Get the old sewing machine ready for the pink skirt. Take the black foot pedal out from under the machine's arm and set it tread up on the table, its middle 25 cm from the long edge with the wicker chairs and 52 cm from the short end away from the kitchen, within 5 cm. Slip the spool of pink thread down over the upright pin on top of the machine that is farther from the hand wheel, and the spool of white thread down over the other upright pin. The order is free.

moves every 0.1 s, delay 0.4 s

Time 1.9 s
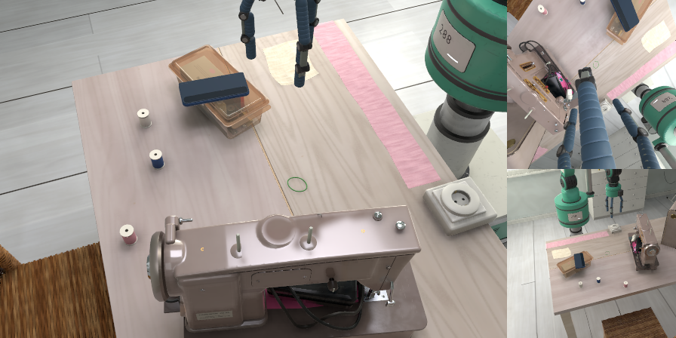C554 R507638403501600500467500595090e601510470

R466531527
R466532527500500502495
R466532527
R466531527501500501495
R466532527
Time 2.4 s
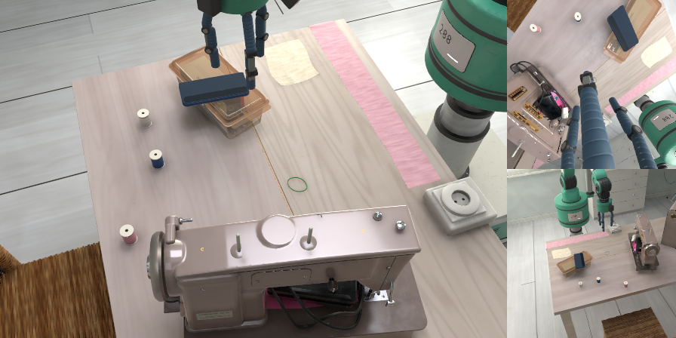C554 R489655417502600500467501595080e586518471

R466532527500500501495
R467532527
R466532527500500501495
R466533526
R467533526501500501497
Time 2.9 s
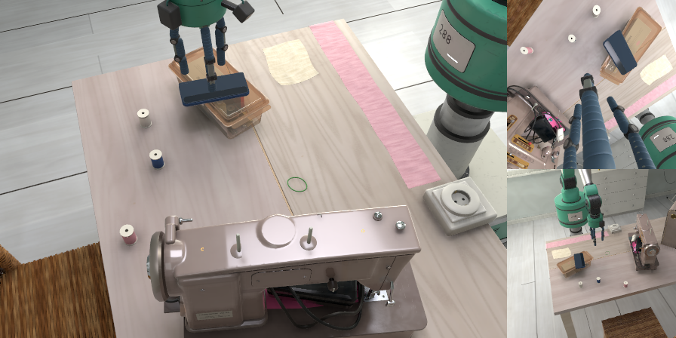C554 R471672432501600500467501595064e570529473

R468534525
R468536525
R469537524500500502500
R470538523
R472538521
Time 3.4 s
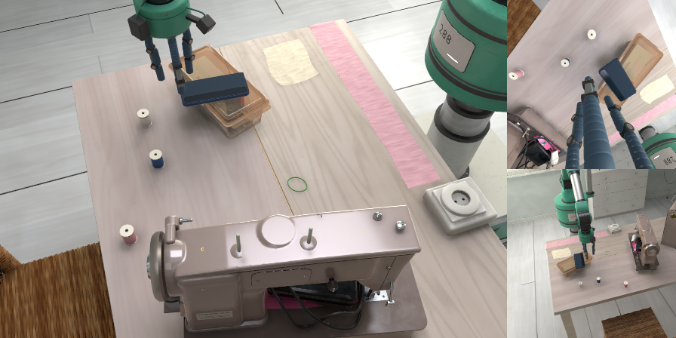C554 R454690447502600500467500595056e553543476

R475539519
R478536516
R482530514
R486521510
R491513506
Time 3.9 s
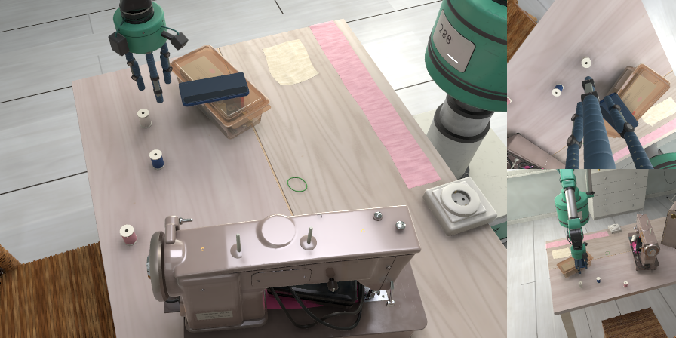C554 R439710459501600500467500595056e539561481

R496507503
hold
hold
hold
hold
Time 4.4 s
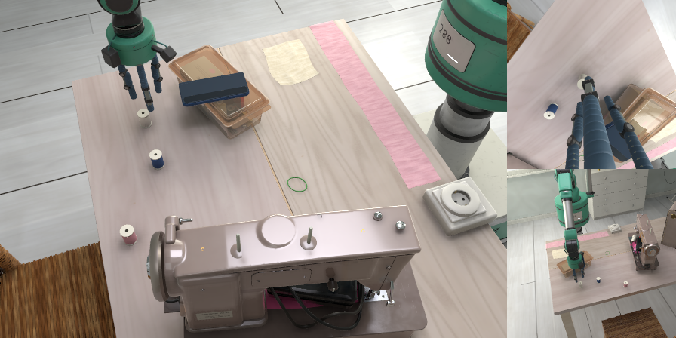C554 R432721464500600500467500595056e533570483

R495505495
R491512490
R491522490
R495525494
R497522497
R499518498500500500490
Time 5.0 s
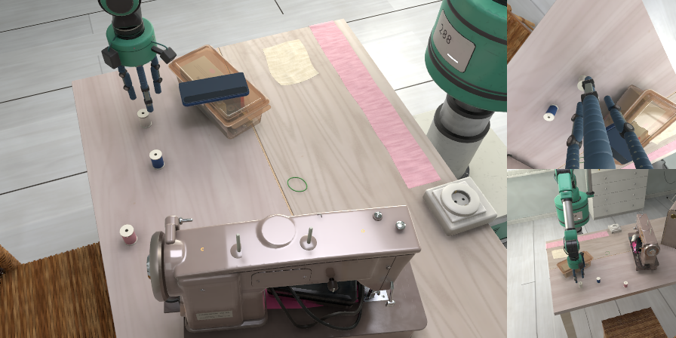C554 R431722462500600500467500595056e531574481

R500513499
R500510500
R501506500
R500501500
R500499500
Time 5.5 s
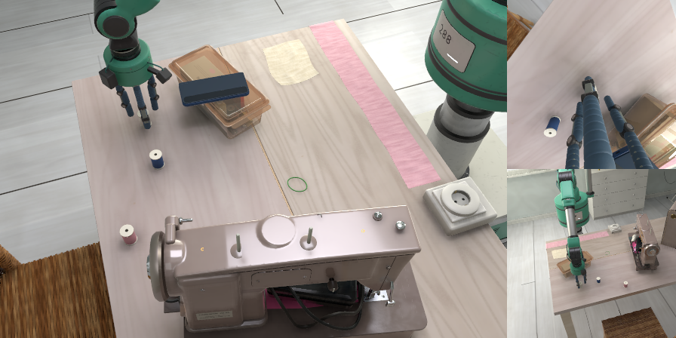C554 R429734460501600500467500595056e528582480

R500499500500500501469
hold
hold
hold
hold
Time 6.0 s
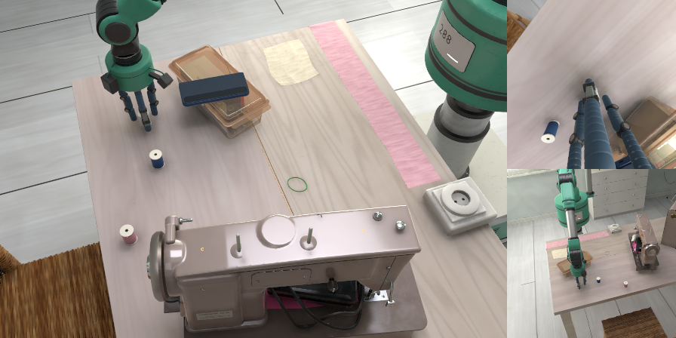C554 R429736460500600500467500595043e527583480

hold
R500489500
R501477499
R504466492
R508464483
R513463473500500499500
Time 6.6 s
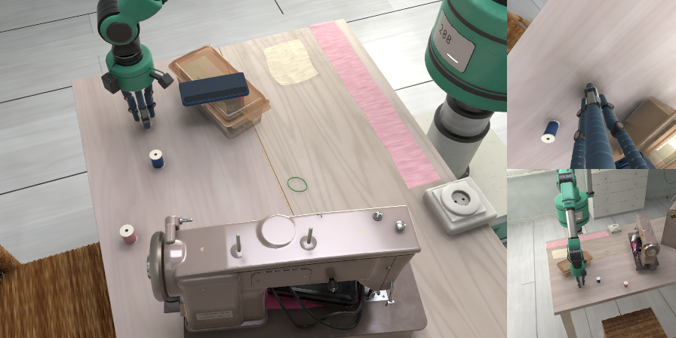C554 R429736460500600500467500595027e528582480

R517464466
R519465462
R519465461
R519464462
R520464461
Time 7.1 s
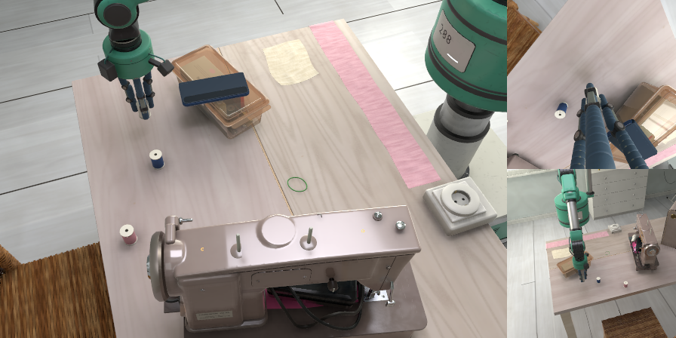C554 R433718451499600500468500595027e535568475

R519464461
R519465461
R519465462
R519464462
R520465462
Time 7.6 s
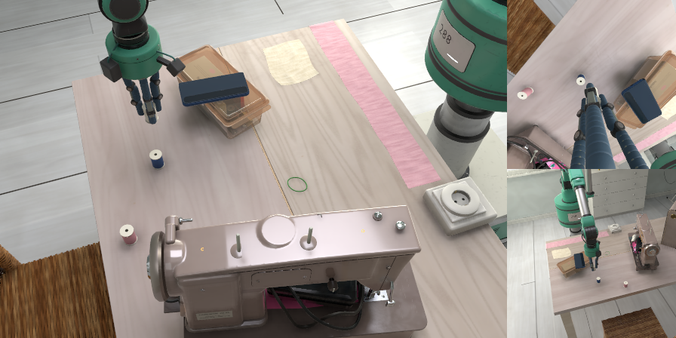C554 R443699430499600500467499595027e546555466

R519465461
R519464461
R518464461
R519465462
R520465462
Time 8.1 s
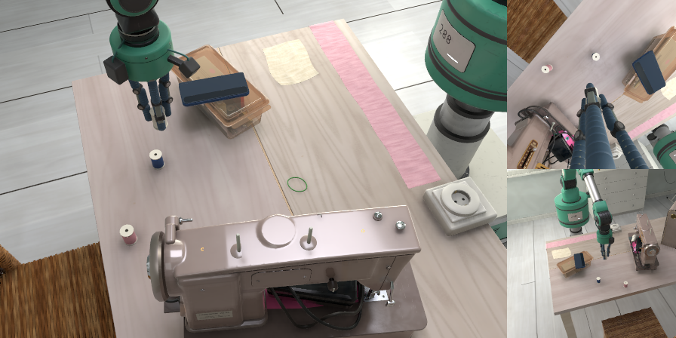C554 R453680410499600500467499595027e556545458

R519465462
R519464461
R519465461
R520465461
R520468460
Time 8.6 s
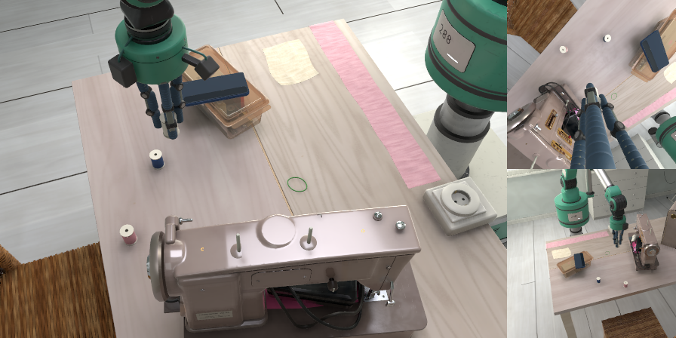C554 R463662389499600500468500595027e565539451

R520471459
R521477457
R522483456
R522491456
R522498457
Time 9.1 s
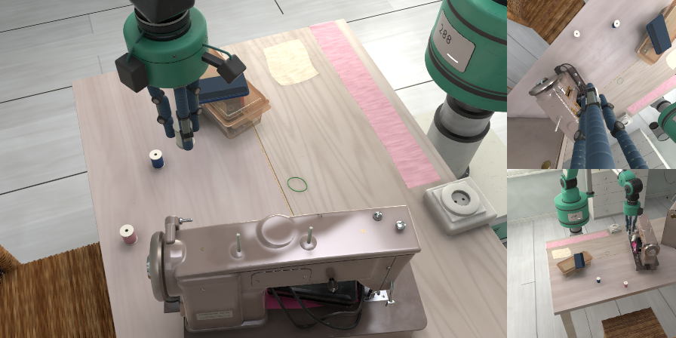C554 R474643368499600500467500595027e572536443

R519502461
R516503468
R511503478
R507501486
R503500493
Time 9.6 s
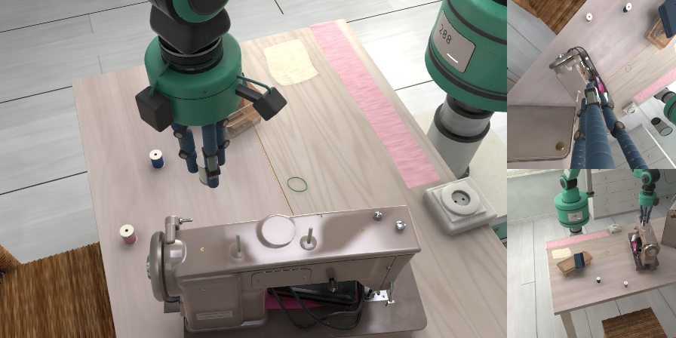C554 R485637345500600501468499595027e575541431

hold
hold
hold
hold
hold
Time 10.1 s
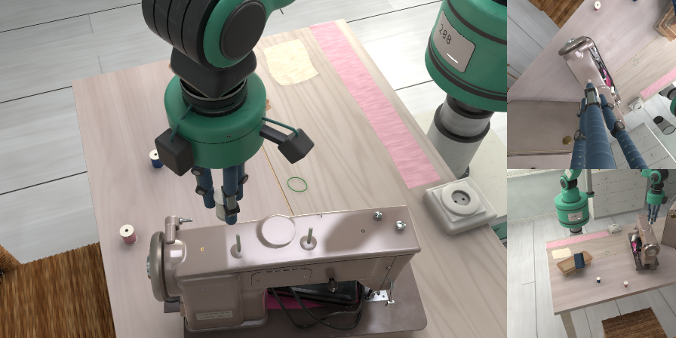C554 R489639336500600500467500595027e576544427

hold
R504507498
R508514496
R509519495
R507518496
R504516498
R502513499
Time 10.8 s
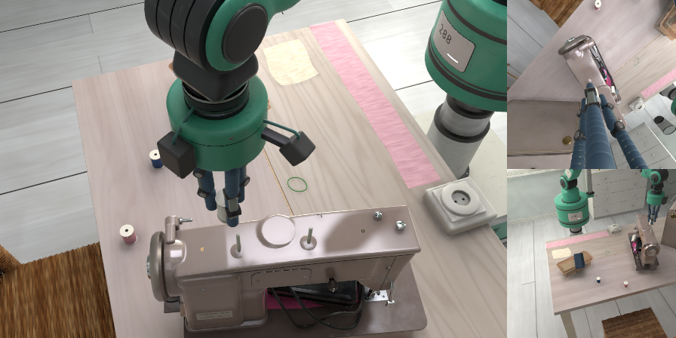C554 R491642335500600500467500595027e576544427

R500506500
hold
R500499500
hold
hold
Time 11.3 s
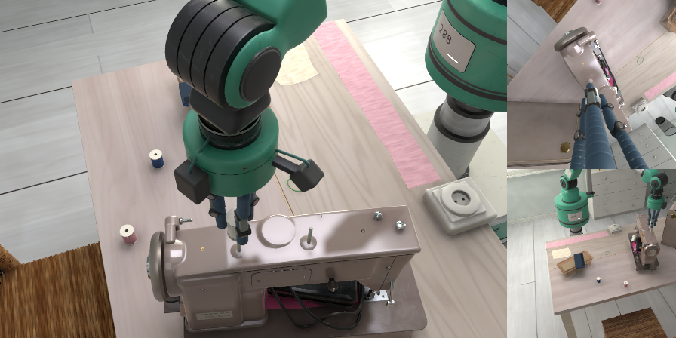C554 R493649334500600500467500595027e577545425

R500502500
R500504500
R500506500
R500505500
hold
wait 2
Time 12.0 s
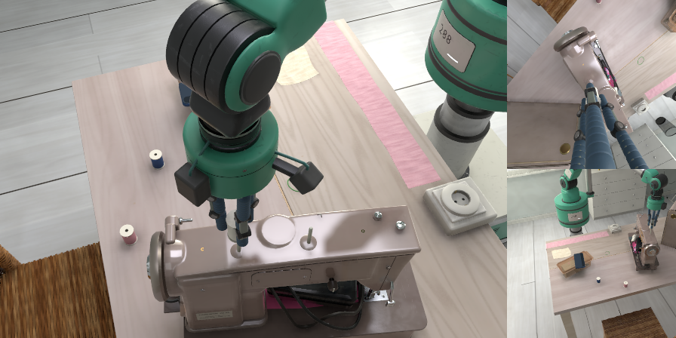C554 R493651334500600500467500595027e576546425

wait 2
R500509500
R500518500
R500522500
R501518500
R501513500
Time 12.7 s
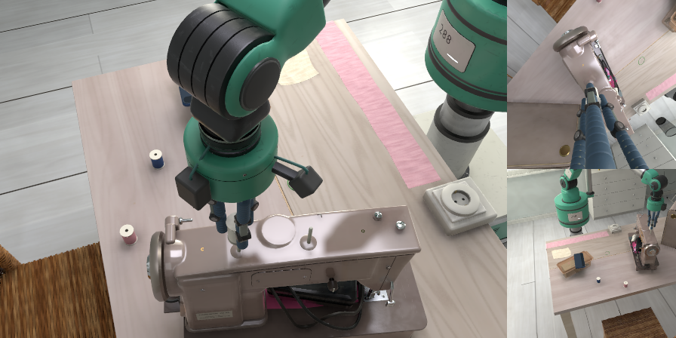C554 R493652334500600500467500595027e576547425

R500510500500500500523
R500505500
hold
hold
hold
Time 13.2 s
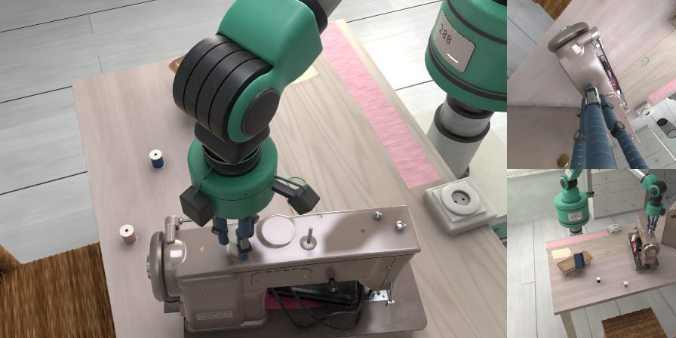C554 R493661334500600500467500595027e575550423

hold
hold
hold
R500489501
R500477501500500500506
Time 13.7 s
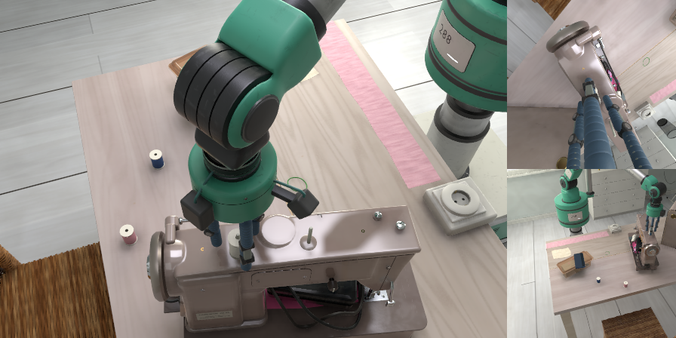C554 R493662334500600500467500595050e575550423

R498465504
R496463510
R489471526
R482483541
R477494549
R477499548
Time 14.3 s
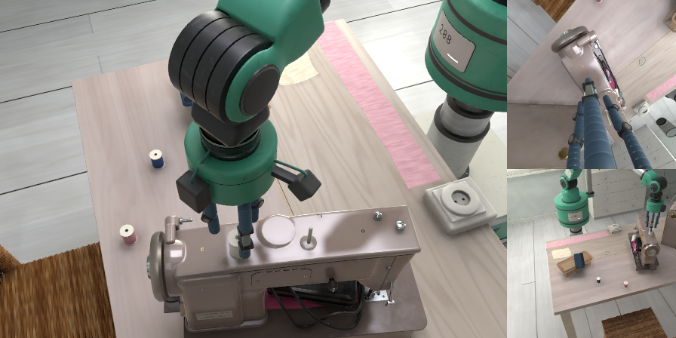C554 R492650335500600500467500595050e576545426

R475507544
R471517540
R469529531
R470536523
R470542515
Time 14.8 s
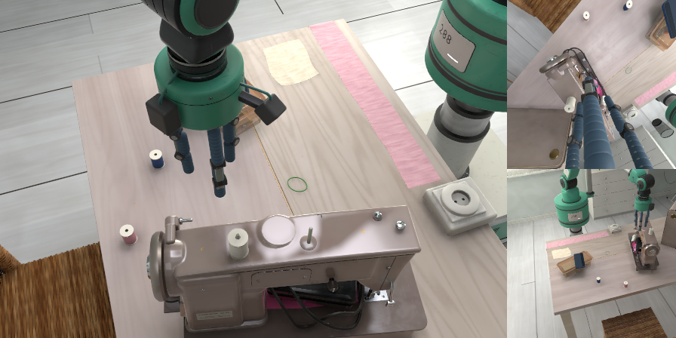C554 R481647359500600499467501595056e574537439

R471545510
R473545507
R472545505
R471546506
R472546505
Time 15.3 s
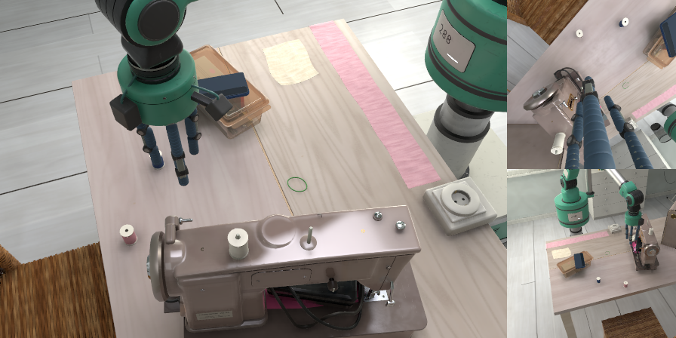C554 R465666371501600500467500595056e561549441

R473546505
R472546506
R472547506
R472546505
R473543505
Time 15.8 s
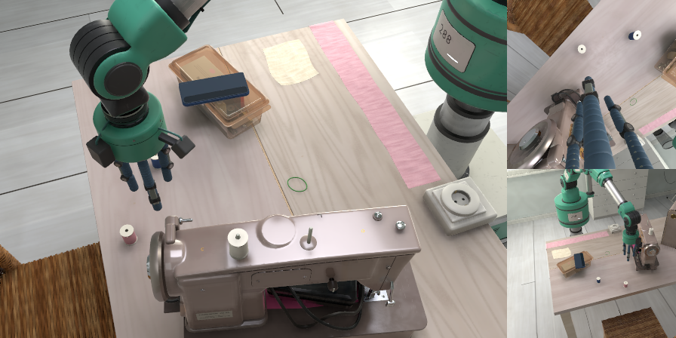C554 R450691374501600501467500595056e548568438

R475540504
R480532503
R485524502
R491514502
R495507500
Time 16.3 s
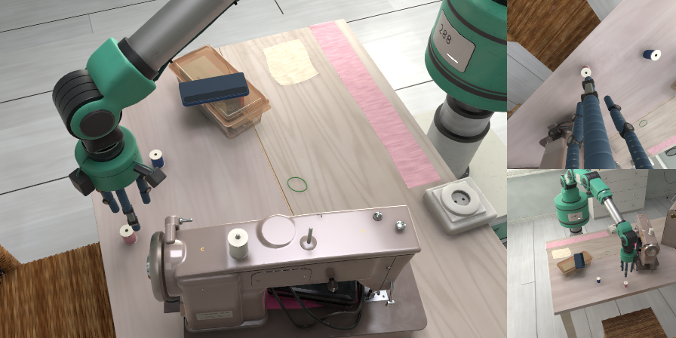C554 R436714377501600501467500595056e536593437

R498502500
hold
R500500500
hold
hold
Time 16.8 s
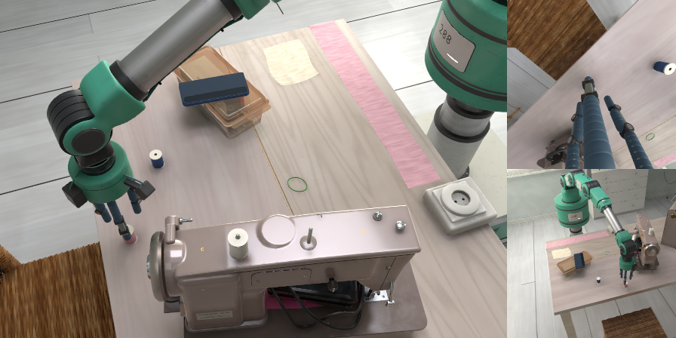C554 R431722378500600500467500595056e534601438

hold
R500506499
R501514498
R501522498
R501523499500500500497
R500520500
R501516500500500500490
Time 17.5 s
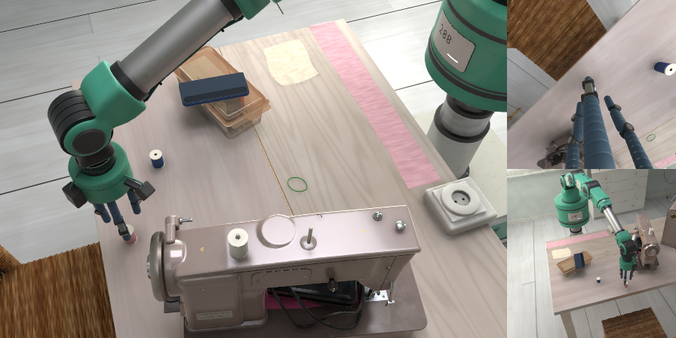C554 R431724378500600500467500595056e533603437

R500511500
R500507500
R500504500
R500501500
R500500500500500500469
